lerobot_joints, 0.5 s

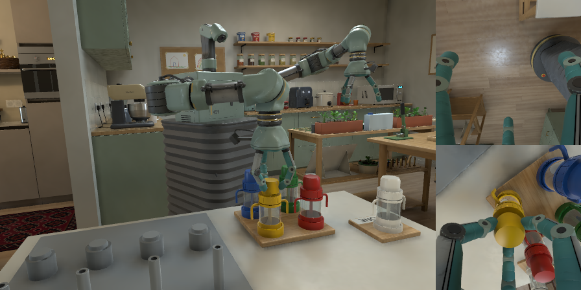R joints 86 42 -84 79 -131 113 91, 577 -300 148, 0 0 -100, 3 100 0, 36, tips 0 -25 145, 23 15 145, -22 13 146. L joints 117 48 -101 82 -119 128 -101, 525 340 337, 0 0 -100, 0 -100 0, 142, tips 0 82 147, 71 -41 147, -71 -41 147. Torso joints 327. Base. Camera 1006 -870 373, -72 67 -17, 68 73 -4
{"right_j1.pos": 86.0, "right_j2.pos": 42.3, "right_j3.pos": -83.7, "right_j4.pos": 78.5, "right_j5.pos": -130.9, "right_j6.pos": 113.1, "right_j7.pos": 90.5, "right_grip.pos": 25, "right_thumb_x.pos": 0.0, "right_thumb_y.pos": -24.9, "right_thumb_z.pos": 145.4, "right_index_x.pos": 23.1, "right_index_y.pos": 14.6, "right_index_z.pos": 145.2, "right_middle_x.pos": -22.4, "right_middle_y.pos": 13.2, "right_middle_z.pos": 145.5, "left_j1.pos": 117.2, "left_j2.pos": 47.7, "left_j3.pos": -100.7, "left_j4.pos": 81.7, "left_j5.pos": -118.9, "left_j6.pos": 127.6, "left_j7.pos": -101.4, "left_grip.pos": 100, "left_thumb_x.pos": 0.0, "left_thumb_y.pos": 82.0, "left_thumb_z.pos": 146.6, "left_index_x.pos": 71.1, "left_index_y.pos": -41.0, "left_index_z.pos": 146.5, "left_middle_x.pos": -71.1, "left_middle_y.pos": -41.0, "left_middle_z.pos": 146.5, "t1.pos": 326.7, "forward.pos": 0.0, "left.pos": 0.0, "turn_left.pos": 0.0}

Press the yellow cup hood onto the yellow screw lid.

{"right_j1.pos": 83.9, "right_j2.pos": 42.2, "right_j3.pos": -83.4, "right_j4.pos": 78.4, "right_j5.pos": -131.1, "right_j6.pos": 111.4, "right_j7.pos": 91.3, "right_grip.pos": 15, "right_thumb_x.pos": 0.0, "right_thumb_y.pos": 6.5, "right_thumb_z.pos": 127.7, "right_index_x.pos": -14.9, "right_index_y.pos": -8.1, "right_index_z.pos": 117.2, "right_middle_x.pos": 15.6, "right_middle_y.pos": -8.5, "right_middle_z.pos": 116.5, "left_j1.pos": 117.1, "left_j2.pos": 47.3, "left_j3.pos": -100.8, "left_j4.pos": 81.1, "left_j5.pos": -118.9, "left_j6.pos": 127.6, "left_j7.pos": -101.7, "left_grip.pos": 100, "left_thumb_x.pos": 0.0, "left_thumb_y.pos": 82.0, "left_thumb_z.pos": 146.6, "left_index_x.pos": 71.1, "left_index_y.pos": -41.0, "left_index_z.pos": 146.5, "left_middle_x.pos": -71.1, "left_middle_y.pos": -41.1, "left_middle_z.pos": 146.5, "t1.pos": 326.3, "forward.pos": 0.0, "left.pos": 0.0, "turn_left.pos": 0.0}
